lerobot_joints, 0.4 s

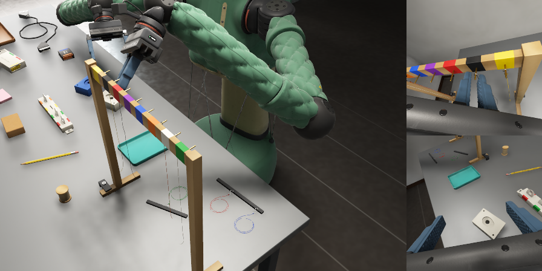R joints 61 57 -45 141 -105 63 20, 586 -103 956, 45 68 -58, 85 -53 4, 110. L joints 83 46 -46 105 -135 97 8, 872 326 1172, 82 13 -56, -23 -82 -52, 13. Torso joints 449. Camera 1305 927 1658, -57 -48 -66, -64 77 -1
{"right_j1.pos": 61.2, "right_j2.pos": 56.9, "right_j3.pos": -44.8, "right_j4.pos": 140.8, "right_j5.pos": -105.2, "right_j6.pos": 63.4, "right_j7.pos": 20.4, "right_grip.pos": 100, "left_j1.pos": 83.2, "left_j2.pos": 45.9, "left_j3.pos": -45.7, "left_j4.pos": 105.2, "left_j5.pos": -134.7, "left_j6.pos": 96.6, "left_j7.pos": 7.5, "left_grip.pos": 11, "t1.pos": 448.8}

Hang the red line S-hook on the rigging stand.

{"right_j1.pos": 61.2, "right_j2.pos": 56.9, "right_j3.pos": -44.8, "right_j4.pos": 140.9, "right_j5.pos": -105.2, "right_j6.pos": 63.4, "right_j7.pos": 20.5, "right_grip.pos": 100, "left_j1.pos": 83.3, "left_j2.pos": 47.5, "left_j3.pos": -45.4, "left_j4.pos": 107.4, "left_j5.pos": -132.9, "left_j6.pos": 97.7, "left_j7.pos": 5.9, "left_grip.pos": 18, "t1.pos": 448.8}
